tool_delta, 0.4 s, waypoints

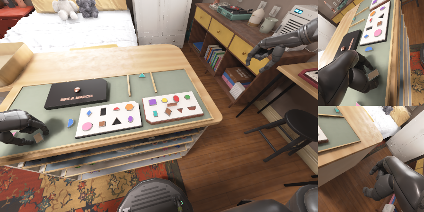R 397 272 418, 0 100 -1, -61 1 79, 24, tips 15 20 124, 15 74 126, 6 43 74, -10 40 66, -22 39 60. L -393 393 158, 0 100 0, -68 0 -73, 17, tips 15 -24 125, 16 -69 126, 6 -44 74, -10 -40 66, -22 -39 59. Base. Camera 417, 3 80 60, 100 -3 0

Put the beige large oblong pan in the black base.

R500500500500500500501t500501500i500500500m500500500r500500500l500499499 L500500500500500500491t500494500i500505500m500500500l500500500 B500500500
